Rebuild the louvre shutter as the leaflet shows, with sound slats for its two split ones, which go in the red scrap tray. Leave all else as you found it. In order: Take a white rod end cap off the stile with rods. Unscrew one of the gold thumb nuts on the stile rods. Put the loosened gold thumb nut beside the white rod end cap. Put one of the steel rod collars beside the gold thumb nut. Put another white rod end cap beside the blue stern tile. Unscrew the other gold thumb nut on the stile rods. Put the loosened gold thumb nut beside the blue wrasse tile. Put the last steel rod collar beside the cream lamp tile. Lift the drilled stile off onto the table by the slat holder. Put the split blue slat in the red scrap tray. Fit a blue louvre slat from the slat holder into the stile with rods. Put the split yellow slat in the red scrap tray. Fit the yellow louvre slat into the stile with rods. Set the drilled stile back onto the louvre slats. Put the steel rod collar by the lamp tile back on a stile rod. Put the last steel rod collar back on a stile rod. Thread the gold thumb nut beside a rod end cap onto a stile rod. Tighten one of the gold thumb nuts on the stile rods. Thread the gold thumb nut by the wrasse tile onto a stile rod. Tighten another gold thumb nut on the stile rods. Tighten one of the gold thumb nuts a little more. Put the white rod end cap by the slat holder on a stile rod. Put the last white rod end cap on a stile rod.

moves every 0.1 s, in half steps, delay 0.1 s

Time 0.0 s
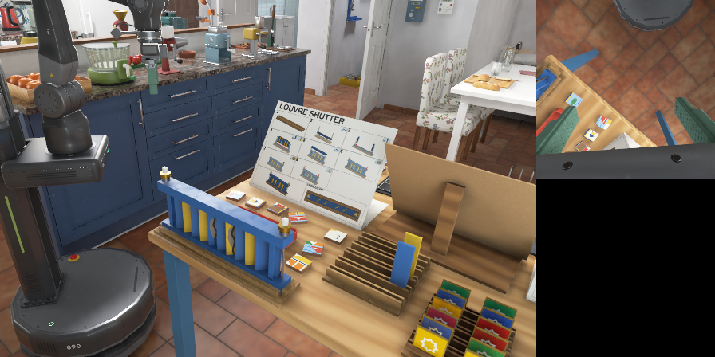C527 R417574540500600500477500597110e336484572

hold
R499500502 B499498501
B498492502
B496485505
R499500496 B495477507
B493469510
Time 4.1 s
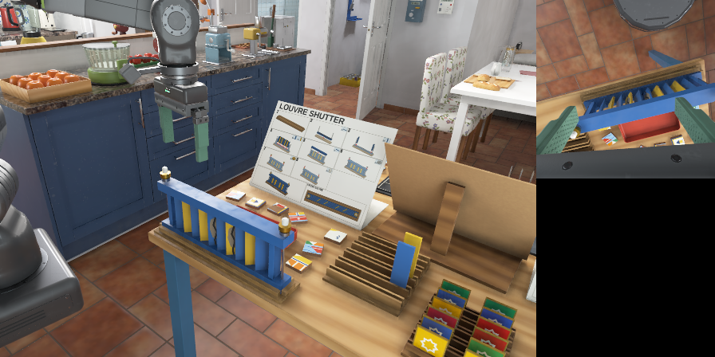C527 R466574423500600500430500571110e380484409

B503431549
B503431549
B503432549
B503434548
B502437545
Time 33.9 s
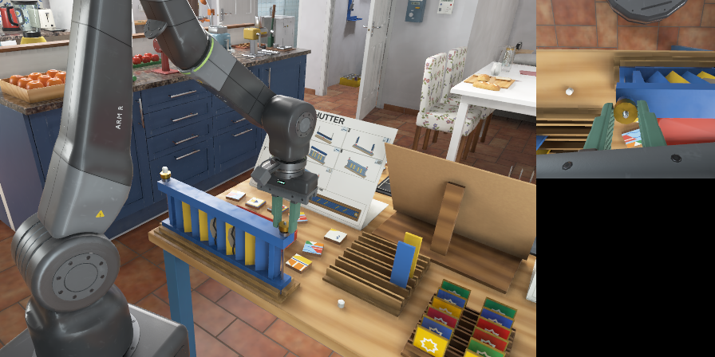C527 R511615422500600500402500521026e455490390

R498500499500384500500
R498500499500382500500
R498500499500382500500
R498500499500382500500
R498500499500382500500
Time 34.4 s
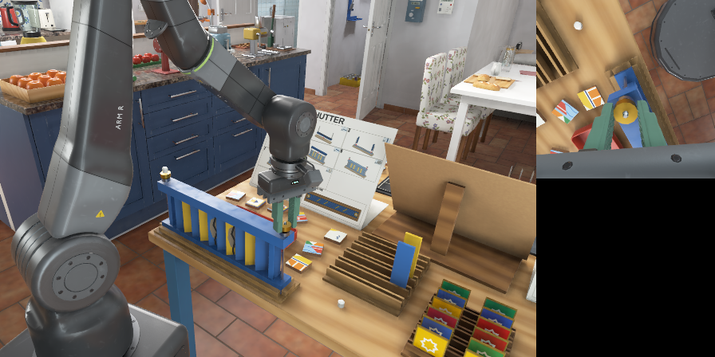C527 R511615422500600500430500428026e455490390

R498500499500382500500
R498500499500382500500
R498500499500382500500
R498500499500390500500
R498500499500432500500
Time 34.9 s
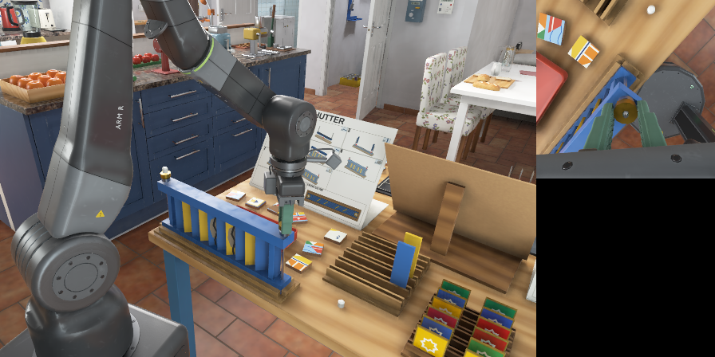C527 R511615422500600500534500406026e455490390

hold
hold
R498500499500500500500
R498500499500500500510
R498500499500500500508
hold
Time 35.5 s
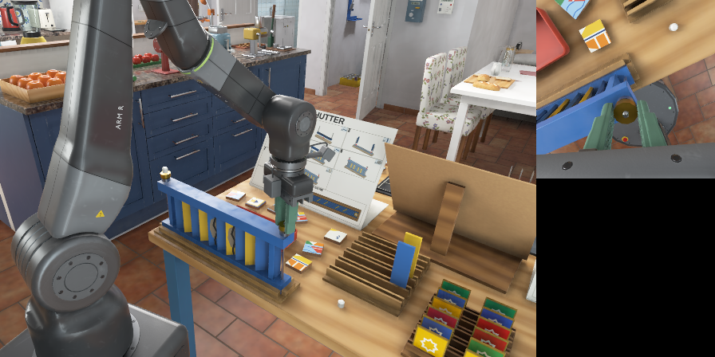C527 R511615422500600500552500414026e455490390

hold
R500500500500508500500
R500500500500550500500
R498498499500594500500
R499498498501614498500
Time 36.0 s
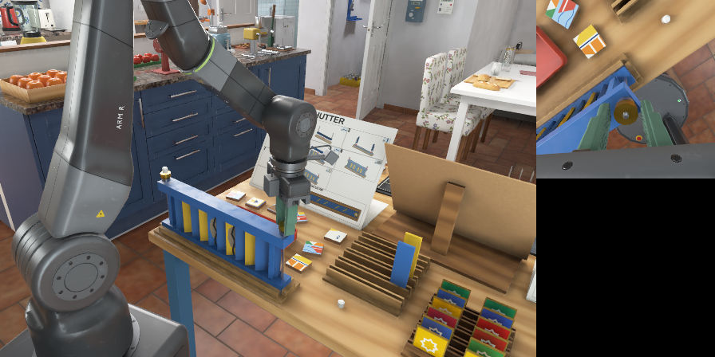C527 R512615422500600500517500401034e455490390

R499498498501618498500
R498500499500618500500
R498500499500616500500
R498500499500616500500
R498498499500618500500
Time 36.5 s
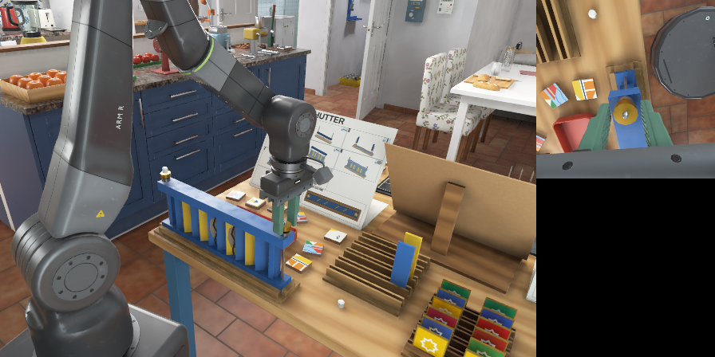C527 R511615422500600500419500442034e455490390

R498498499500618500500
R498498499500618500500
R498500499500618500500
R500500500500618500500
R498500499500618500500
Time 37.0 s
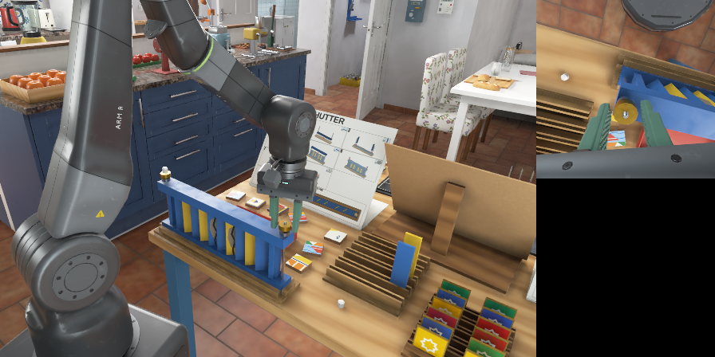C527 R512615422500600500413500549034e455490390

R498498499500618500500
R498498499500616500500
R498500499500616500500
R498500499500618500500
R498498499500618500500
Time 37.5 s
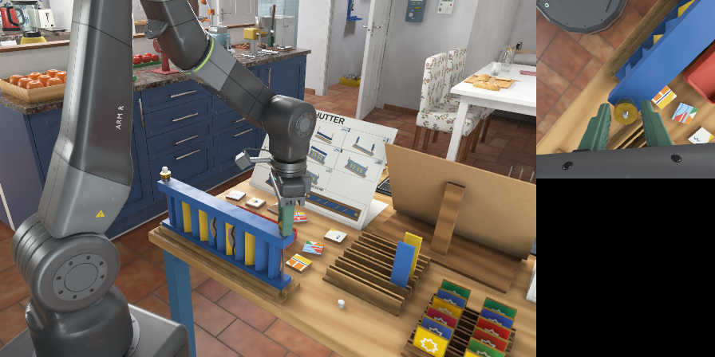C527 R511615422500600500506500600034e455490390

R498498499500618500500
R500500500500618500500
R500500500500618500500
R499498498500616500500
R499498498501616498500
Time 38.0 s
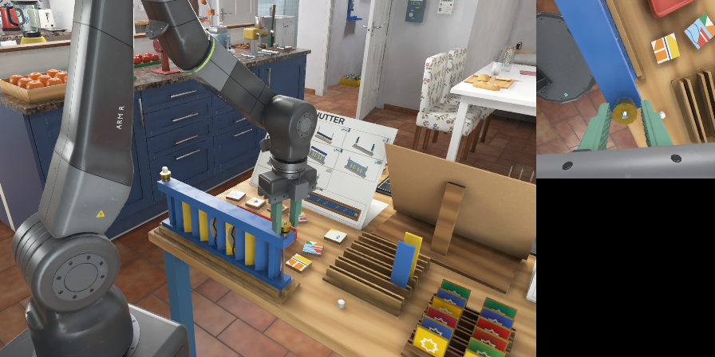C527 R512615421500600500596500527034e455490390

R498500499501618498500
R498500501500618500500
R498498499500610500500
R498498499500568500500
hold
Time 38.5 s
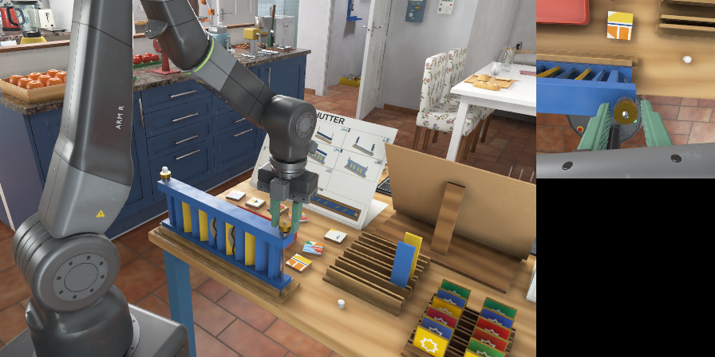C527 R511615422500600500583500444034e455490390

hold
R499500498500500500500
R499500498500500500466
hold
hold
hold
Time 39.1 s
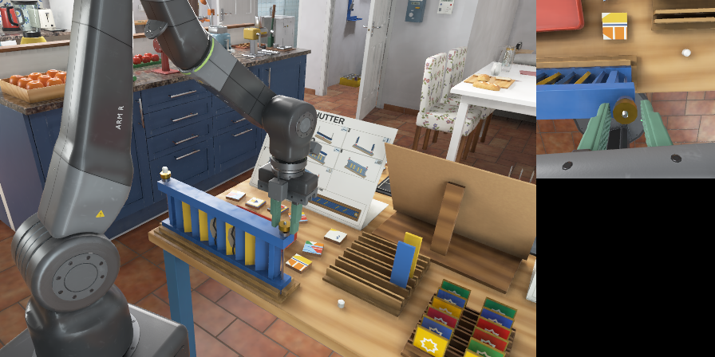C527 R511615421500600500583500444032e455490390

hold
hold
R500498500500492500500
R500498500500450500500
R498498499500406500500
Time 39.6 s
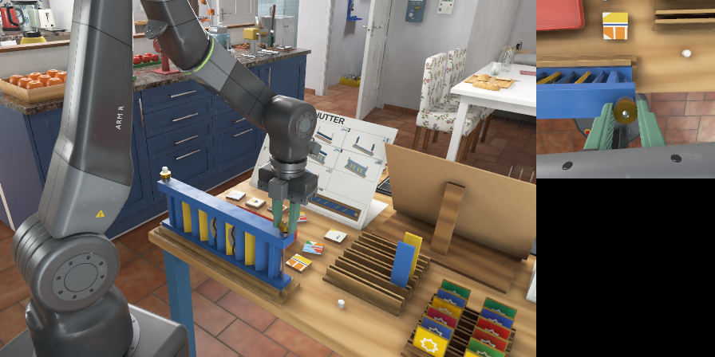C527 R512615422499600500591500459025e455490390

R498498499501386498500
R498498499500384500500
R498498499500382500500
R498498499500382500500
R498498499500382500500
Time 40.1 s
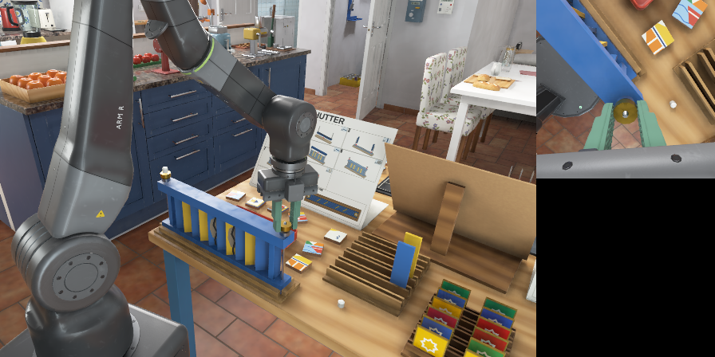C527 R512615421500600500584500554025e455490390

R498498499500382500500
R498498499500382500500
R498498499500382500500
R498498499500384500500
R498498499500384500500
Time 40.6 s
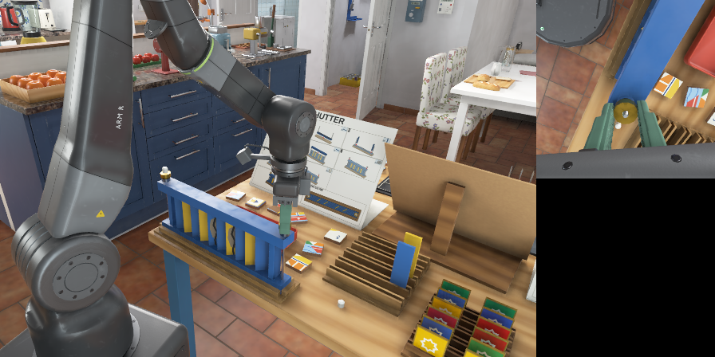C527 R512615422500600500477500597025e455490390

R498498499500382500500
R498498499500382500500
R498498499500382500500
R498498499500382500500
R499498498500382500500
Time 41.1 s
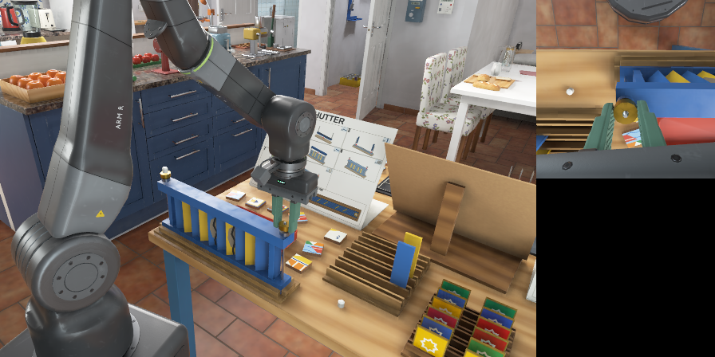C527 R512615422500600500402500521025e455490390

R499498498500382500500
R499498498500382500500
R499498498500382500500
R499498498500382500500
R499498498500384500500
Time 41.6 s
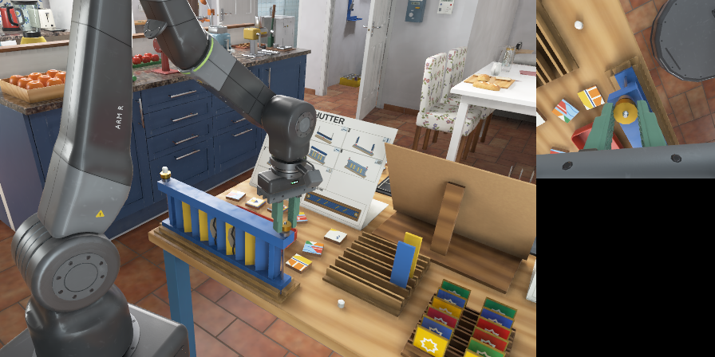C527 R511615422500600500431500428025e455490390

R500498500500384500500
R500498500500382500500
R498498499500382500500
R499498498501390498500
R499498498501432498500
